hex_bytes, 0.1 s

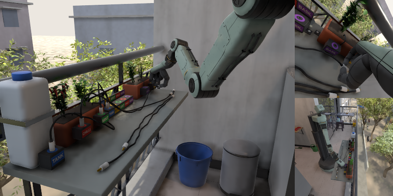R 69 317 1285, 9 99 13, -80 0 59, 0, tips 24 42 129, 24 69 130, 8 54 74, -13 52 67. Base. Camera 371, 0 28 96, 100 0 0

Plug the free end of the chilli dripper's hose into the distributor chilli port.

85D80179E8058A68AAFEC800800800800800800800800800800800800800800800
